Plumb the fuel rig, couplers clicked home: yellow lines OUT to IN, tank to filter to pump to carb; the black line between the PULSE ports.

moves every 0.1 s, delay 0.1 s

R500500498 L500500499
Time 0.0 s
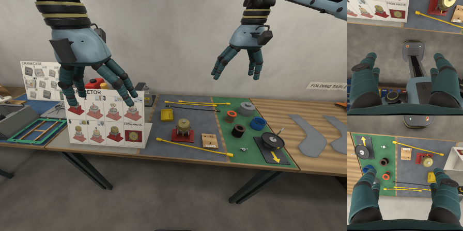C542 R552538346500600500400500500112t519434631i519566631m481566631r481434631e577507277 L459537307500600500600500500112t519566631i519434631m481434631r481566631e404503257

R500498498 L500498499
R500492499e499494502 L500492499e501493501
R500484499e499486502 L500484498e501485501
R500476499e498478502 L500476498e501477501
R500469498e496474502 L500469498e502473501
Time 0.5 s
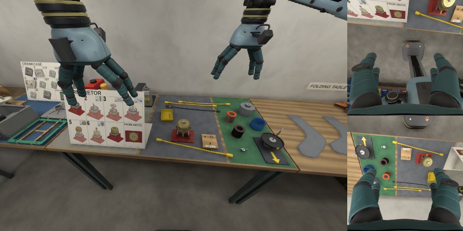C542 R552538346500600500400500500112t519434631i519566631m481566631r481434631e576507277 L458537307500600500600500500112t519566631i519434631m481434631r481566631e405503256

R500467498e496473502 L500467498e502471501
R500467498e496472502 L500467499e502471501
R501469499e498473502 L501469499e502471501
R501471499e499473502 L501471499e501471501
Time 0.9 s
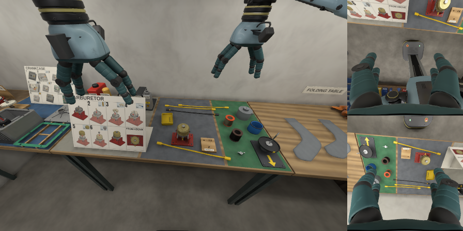C542 R552536346500600500400500500112t519434631i519566631m481566631r481434631e576507277 L458535306500600500600500500112t519566631i519434631m481434631r481566631e405503257

R501471499e499472502 L501471499e501471501
R500471498e499472501 L500470498e501471501
R500472498e499472501 L500472498e500472501
R500472498e499472501 L500472498e500472501
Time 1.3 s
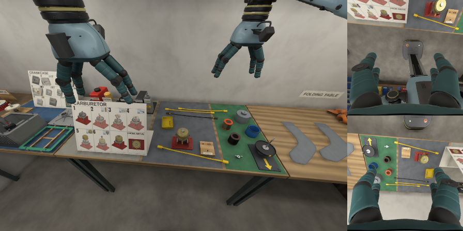C542 R552536346500600500400500500112t519434631i519566631m481566631r481434631e575507277 L459535306500600500600500500112t519566631i519434631m481434631r481566631e405503256

R500472498e499472501 L500472499e500472502
R500474498e501472501 L500474499e500472502
R500480498e503476501 L500480499e499476501
Re502484501
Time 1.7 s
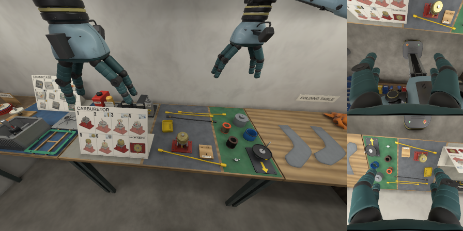C542 R552537346500600500400500500112t519434631i519566631m481566631r481434631e576506277 L458535306500600500600500500112t519566631i519434631m481434631r481566631e405503257

R501494499
hold
L500498499
hold
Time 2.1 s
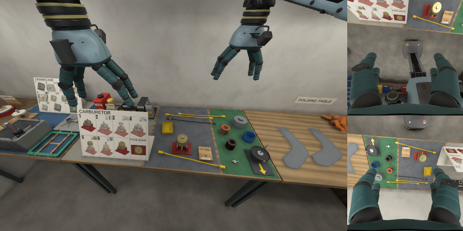C542 R552538346500600500400500500112t519434631i519566631m481566631r481434631e577507277 L458537307500600500600500500112t519566631i519434631m481434631r481566631e404503257

hold
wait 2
R498501498500499501500
R493506499500498505500
R485512500499496510500
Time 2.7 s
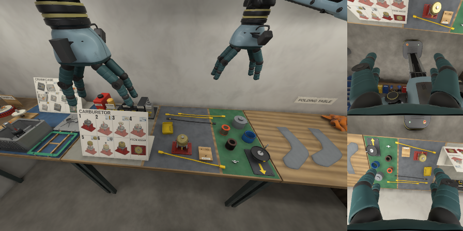C542 R552538346500600500400500500112t519434631i519566631m481566631r481434631e577507277 L458537307500600500600500500112t519566631i519434631m481434631r481566631e404503256

R475518501498495517500e507507504
R465523501498494525500e510509505
R455526500497494532500e514512505
R446525498496495540500e518515506
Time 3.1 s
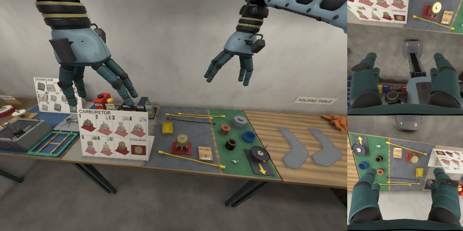C542 R545543346485599497401485495112t519434631i519566631m481566631r481434631e579508278 L458537307500600500600500500112t519566631i519434631m481434631r481566631e404503256

R439520497495499546500e522519506
R437512498493505552500e526522506
R439502501490512557500e528525505
R447493508486521559500e530527503
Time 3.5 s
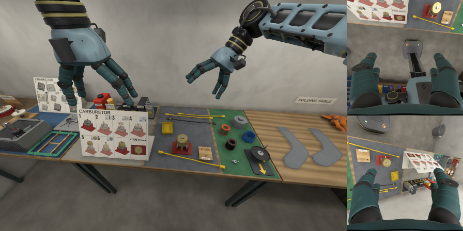C542 R525550346443582491419442494112t519434631i519566631m481566631r481434631e585513279 L458537307500600500600500500112t519566631i519434631m481434631r481566631e405503256

R461489518480530559500e532530501
R480492530473539556500e534532498
R501505541465547551500e534534496
R522529547456553543500e534535493
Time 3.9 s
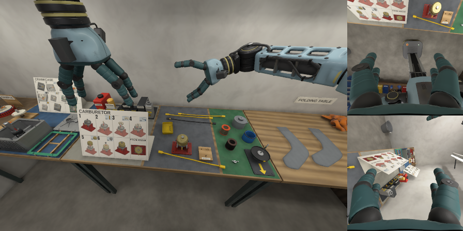C542 R509547350405531502471408525112t519434631i519566631m481566631r481434631e595521280 L458537306500600500600500500112t519566631i519434631m481434631r481566631e404503256

R538560544446556533500e534536490
R549595530437556522500e533536487
R551626503428551510500e530534485
R548641471426541497500e526529483 L500500498
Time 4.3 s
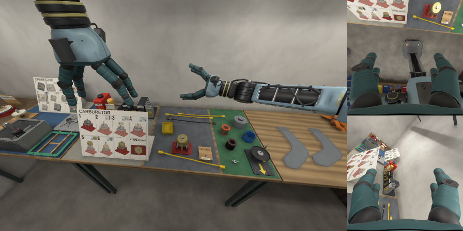C542 R518559366414505550535435567112t519434631i519566631m481566631r481434631e605532277 L458537306500600500600500500112t519566631i519434631m481434631r481566631e404503256

R542629449433528483500e520521485
R539599441447513471500e513510488
R539564447461501463500e506502493
R543537455471493460500e502497496
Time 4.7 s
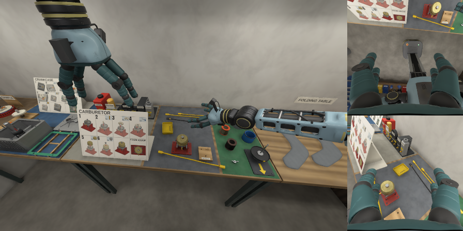C542 R533601357440555558560484578112t519434631i519566631m481566631r481434631e613540272 L458537306500600500600500500112t519566631i519434631m481434631r481566631e404503256

R546519461476489461500e500495498
R546508463478487464500e499494499
R544499464479486468500e498493500
R541493465480487472500e498494500
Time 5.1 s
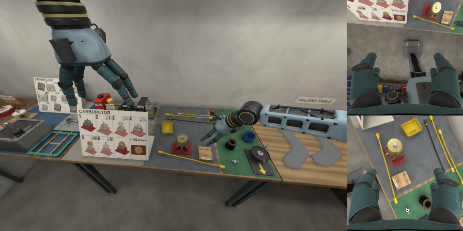C542 R548612343467588533546485588112t519434631i519566631m481566631r481434631e614539270 L459537307500600500600500500112t519566631i519434631m481434631r481566631e404503257

R536489468482488476500e498495501
R531488472484489480500e498496501
R525488477486491485500e498495501
R519490482489493489500e498498502
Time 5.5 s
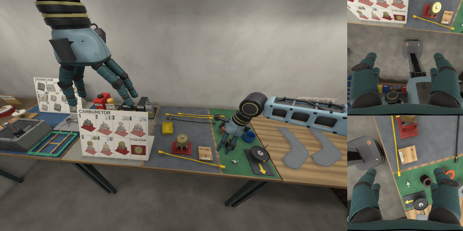C542 R561610332489599511530493595112t519434631i519566631m481566631r481434631e614538269 L459537307500600500600500500112t519566631i519434631m481434631r481566631e404503257

R513492488493496492500
R507495493496498495500
hold
hold
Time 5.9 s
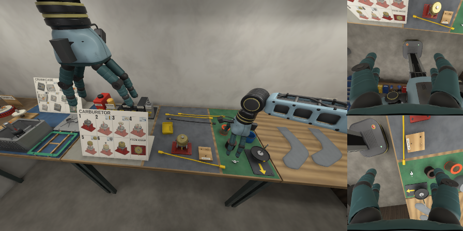C542 R566608328499600501523500597112t519434631i519566631m481566631r481434631e614538269 L459537307500600500600500500112t519566631i519434631m481434631r481566631e404503257

hold
hold
R500499499
hold
R500498498
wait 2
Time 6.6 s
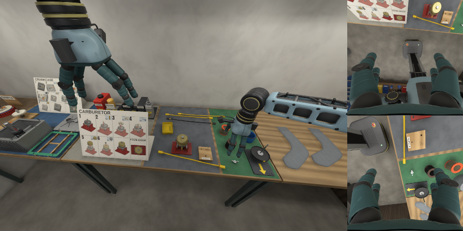C542 R566607327500600500523500597112t519434631i519566631m481566631r481434631e614537269 L458537307500600500600500500112t519566631i519434631m481434631r481566631e404503257

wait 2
L501500499500500499500
L506502498499500496500
L514505496497501490500
L523508495495501483500e494507504
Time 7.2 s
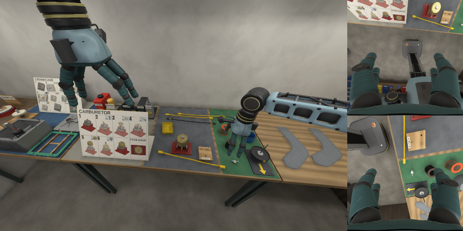C542 R566607327500600500523500597112t519434631i519566631m481566631r481434631e614537269 L459537307501600500600499500112t519566631i519434631m481434631r481566631e404503257

L534509493493500475500e491510504
L544508491491498467500e488512504
L552502489488495460500e485516505
L558492489484491453500e482520506
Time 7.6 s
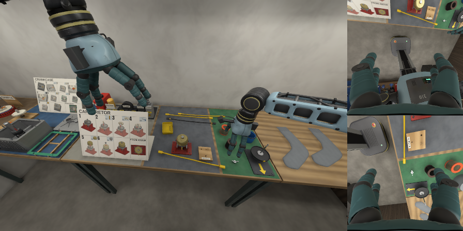C542 R566607327500600500523500597112t519434631i519566631m481566631r481434631e614537269 L469540305524597493597476500112t519566631i519434631m481434631r481566631e402506258

L560480493479485448500e480524506
L556466501474478443500e478528505
L547455515469471441500e476531504
L531448533463463440500e475534502
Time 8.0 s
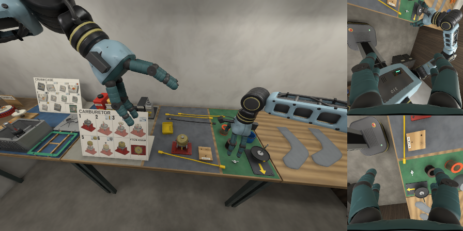C542 R566607327500600500523500597112t519434631i519566631m481566631r481434631e614537269 L489535302571569483571432521112t519566631i519434631m481434631r481566631e396512259

L511451553455455442500e474537500
L491466572443448447500e476536498
L480491582423446454500e482530500
L483519577405452461500e493519506
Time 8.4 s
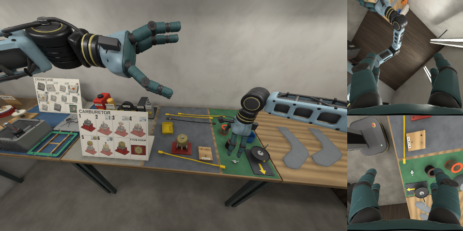C542 R566607327500600500523500597112t519434631i519566631m481566631r481434631e614537269 L498518316599508506501429571112t519566631i519434631m481434631r481566631e389523259

L496540560395463465500
L510552539395471466500
L518558522399473467500e519488519
L519564510403471468500e522487520
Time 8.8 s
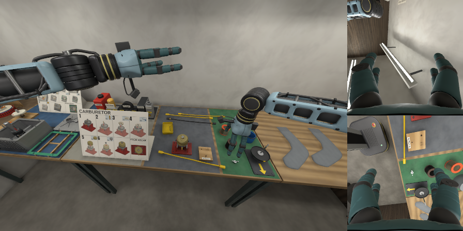C542 R566607327500600500523500597112t519434631i519566631m481566631r481434631e615537269 L494523338588498547454518587112t519566631i519434631m481434631r481566631e389526262

L512571505406463470500e525486521
L496579508413453477500e525490523
L476579512427448491500e523497524
L458572513443452506500e519505524
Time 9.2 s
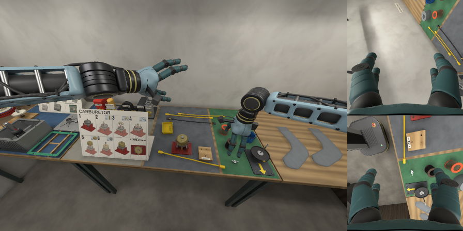C542 R566607327500600500523500597112t519434631i519566631m481566631r481434631e614537269 L499544343573529562460592504112t519566631i519434631m481434631r481566631e395522269

L447561507454461518500e514511522
L444551496460471523500e511514520
L447542484462480524500e510515518
L454534474464486522500e509514516
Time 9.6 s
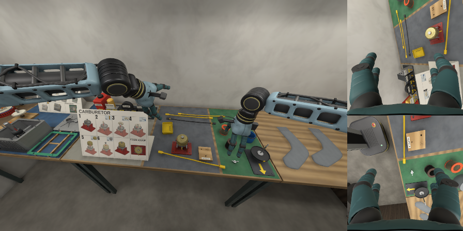C542 R566607327500600500523500597112t519434631i519566631m481566631r481434631e614537269 L483570347534576556476564428112t519566631i519434631m481434631r481566631e399525275

L461525469466492519500e508515515
L468517468468495516500e508513513
L473511470472498513500e507511511
L479507474477500510500e506510509
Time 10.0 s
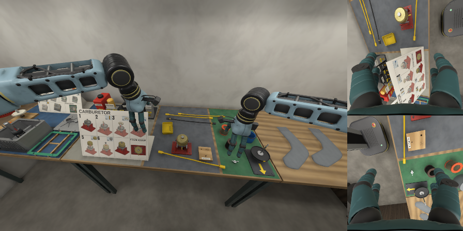C542 R566607327500600500523500597112t519434631i519566631m481566631r481434631e614537269 L470580337510596525476527407112t519566631i519434631m481434631r481566631e401529279

L484503479482501508500e504508507
L489501485488501505500
hold
hold
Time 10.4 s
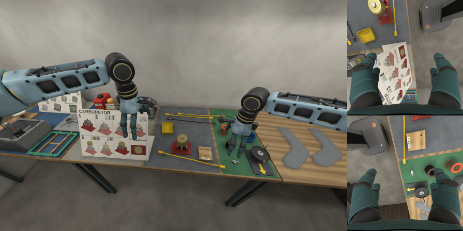C542 R566607327500600500523500597112t519434631i519566631m481566631r481434631e614537269 L464582330501600503475503403112t519566631i519434631m481434631r481566631e402532281

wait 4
L499499498500500500500
hold
hold
hold
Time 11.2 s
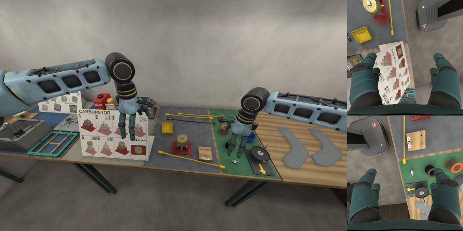C542 R566607327500600500523500597112t519434631i519566631m481566631r481434631e614537269 L463582329500600500475500403112t519566631i519434631m481434631r481566631e402532282

R500501499t500502500i500498500m500498500r500502500 L500503499t500498500i500502500m500502500r500498500
R500503499t500512500i500488500m500488500r500512500 L502507500t500488500i500512500m500512500r500488500
R500507499 L505515502t500488500r500488500
R499511499t500511500i500489500m500489500r500511500 L508522505t500489500i500511500m500511500r500489500
R500515499t500511499i500489499m500489499r500510499 L510531507t500489500i500511500m500511500r500489500
